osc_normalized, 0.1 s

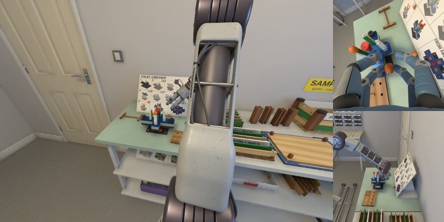R 677 -430 157, 55 32 -77, 21 -95 -25, 29, tips 18 -23 147, 18 23 146, -18 18 149, -18 -15 148. Base. Head -52 31. Camera 295 119 511, 52 -68 -51, -79 -61 0

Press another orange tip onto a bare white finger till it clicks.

[-0.054, -0.064, -0.039, -0.020, -0.178, 0.088, 0.53, 0.000, 0.000, 0.000, 0.000, 0.000, 0.000, 0.000, 0.000, 0.000, 0.000, 0.000, 0.000, 0.000, 0.000, 0.000, 0.000, 0.000]
